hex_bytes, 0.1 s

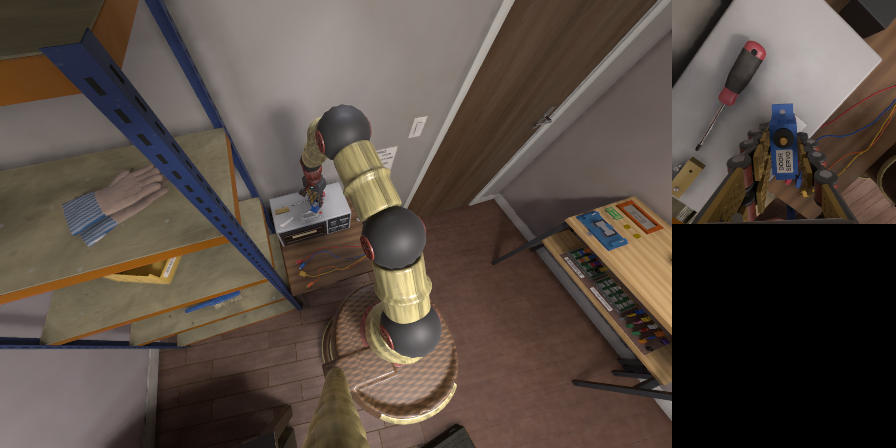R -90 910 620, 1 100 -1, 87 -1 -49, 26. Base. Camera 1002, 0 88 48, 100 0 0

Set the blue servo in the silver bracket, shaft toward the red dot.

7A67E17F97FD7FFA2CDB5800800800
